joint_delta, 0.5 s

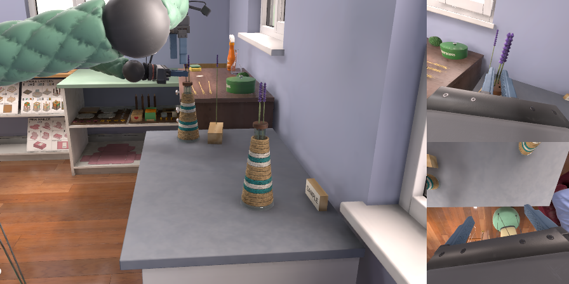R joints 104 28 -85 99 -76 99 -107, 740 -2 414, 0 0 -100, 0 -100 0, 110. L joints 85 73 -97 115 -10 -41 -81, 865 431 288, 100 -4 -9, -4 -100 0, 15. Torso joints 628. Base. Camera 462 -1205 574, 29 90 -33, 95 -31 0

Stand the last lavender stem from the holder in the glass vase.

R499500500499500500499500 L495490503545519383483509 B500500500
